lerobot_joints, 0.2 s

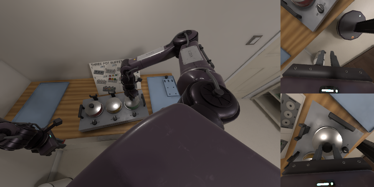R joints 90 57 -115 106 -66 -7 -134, 423 -275 154, -1 0 -100, -100 -3 1, 32. L joints 100 45 -115 110 -71 0 -113, 438 193 217, 0 0 -100, -100 -7 0, 20. Torso joints 926. Base. Head -45 55. Camera 108 -51 765, 40 -40 -82, -71 -71 0
{"right_j1.pos": 89.7, "right_j2.pos": 57.5, "right_j3.pos": -114.8, "right_j4.pos": 106.5, "right_j5.pos": -66.1, "right_j6.pos": -7.1, "right_j7.pos": -134.3, "right_grip.pos": 29, "left_j1.pos": 99.7, "left_j2.pos": 45.3, "left_j3.pos": -114.8, "left_j4.pos": 109.9, "left_j5.pos": -70.6, "left_j6.pos": 0.2, "left_j7.pos": -113.0, "left_grip.pos": 18, "t1.pos": 925.6, "forward.pos": 0.0, "left.pos": 0.0, "turn_left.pos": 0.0, "pan.pos": -45.0, "tilt.pos": 55.1}

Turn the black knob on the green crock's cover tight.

{"right_j1.pos": 88.4, "right_j2.pos": 57.8, "right_j3.pos": -113.1, "right_j4.pos": 106.2, "right_j5.pos": -66.8, "right_j6.pos": -7.4, "right_j7.pos": -123.4, "right_grip.pos": 20, "left_j1.pos": 99.7, "left_j2.pos": 45.3, "left_j3.pos": -114.8, "left_j4.pos": 109.9, "left_j5.pos": -70.6, "left_j6.pos": 0.2, "left_j7.pos": -113.0, "left_grip.pos": 18, "t1.pos": 925.6, "forward.pos": 0.0, "left.pos": -0.2, "turn_left.pos": 0.0, "pan.pos": -44.9, "tilt.pos": 55.1}
